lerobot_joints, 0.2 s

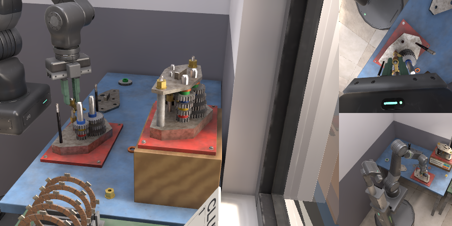R joints 20 24 110 0 46 -153, 370 -180 136, 0 0 -100, 73 68 0, 17. Torso joints 472. Base. Camera 748 -1104 566, -10 90 -44, 99 12 3
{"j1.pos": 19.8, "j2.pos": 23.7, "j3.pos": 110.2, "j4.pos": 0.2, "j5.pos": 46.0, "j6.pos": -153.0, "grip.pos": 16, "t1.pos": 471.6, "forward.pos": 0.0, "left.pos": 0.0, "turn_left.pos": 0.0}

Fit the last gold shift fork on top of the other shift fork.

{"j1.pos": 19.7, "j2.pos": 26.1, "j3.pos": 111.2, "j4.pos": 0.2, "j5.pos": 42.5, "j6.pos": -152.9, "grip.pos": 0, "t1.pos": 471.6, "forward.pos": 0.1, "left.pos": 0.2, "turn_left.pos": 0.0}
